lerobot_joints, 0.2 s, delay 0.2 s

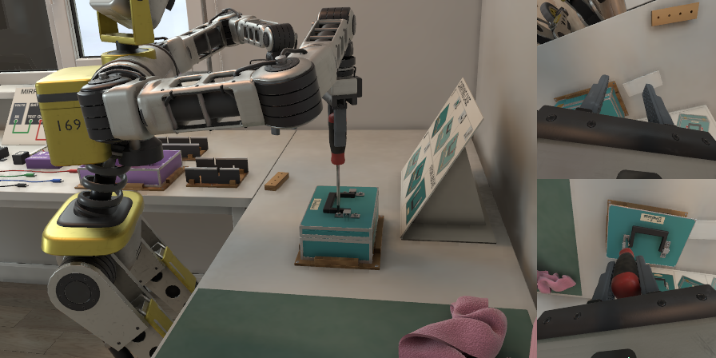R joints 96 26 -80 97 -83 102 -114, 428 -73 246, -1 0 -100, -11 99 0, 29. L joints 108 57 -100 127 101 -89 24, 341 201 201, 0 0 -100, 71 71 0, 52. Torso joints 349. Base. Camera 281 -1114 552, 1 94 -34, 100 -3 -6
{"right_j1.pos": 95.5, "right_j2.pos": 25.8, "right_j3.pos": -79.7, "right_j4.pos": 96.6, "right_j5.pos": -82.8, "right_j6.pos": 102.2, "right_j7.pos": -114.2, "right_grip.pos": 26, "left_j1.pos": 108.1, "left_j2.pos": 57.3, "left_j3.pos": -100.0, "left_j4.pos": 127.4, "left_j5.pos": 100.8, "left_j6.pos": -88.5, "left_j7.pos": 24.1, "left_grip.pos": 47, "t1.pos": 349.2, "forward.pos": 0.0, "left.pos": 0.0, "turn_left.pos": 0.0}

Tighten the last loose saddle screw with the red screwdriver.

{"right_j1.pos": 95.5, "right_j2.pos": 26.3, "right_j3.pos": -81.2, "right_j4.pos": 97.1, "right_j5.pos": -82.9, "right_j6.pos": 100.7, "right_j7.pos": -96.3, "right_grip.pos": 0, "left_j1.pos": 107.8, "left_j2.pos": 57.3, "left_j3.pos": -100.2, "left_j4.pos": 127.4, "left_j5.pos": 100.5, "left_j6.pos": -88.3, "left_j7.pos": 24.1, "left_grip.pos": 47, "t1.pos": 350.9, "forward.pos": -0.2, "left.pos": 0.0, "turn_left.pos": 0.0}
